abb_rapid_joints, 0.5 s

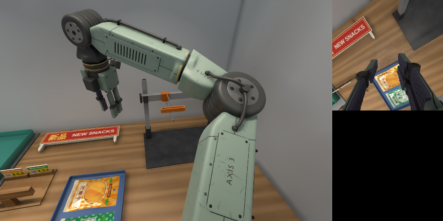R joints 20 117 -69 93 110 -103 -85, 650 266 1072, 17 4 -98, -25 -96 -9, 40. Torso joints 600. Base. Head 9 33. Camera 244 14 1349, 83 12 -55, 15 -99 0
MoveAbsJ [20.0,116.7,-68.9,93.1,109.6,-103.3,-85.1], vmax, fine, tool0;
g_MoveTo 40.0;
Set_torso [599.7];
Set_base [0.0,0.0,0.0];
Set_head [8.6,33.3];

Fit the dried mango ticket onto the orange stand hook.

MoveAbsJ [2.8,112.7,-76.4,87.8,108.8,-98.3,-54.1], vmax, fine, tool0;
Set_base [-0.1,0.1,0.0];
Set_head [8.7,33.2];
